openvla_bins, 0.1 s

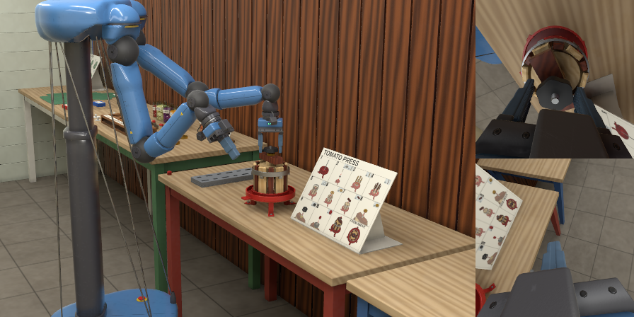R -10 -13 2396, 56 81 -18, -56 21 -80, 0. L 130 -36 2852, 1 97 24, 100 1 -10, 67. Base. Camera 1673, 0 -97 -25

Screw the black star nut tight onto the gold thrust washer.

128 128 128 128 128 128 0 128 128 128 128 102 122 181 128 128 128
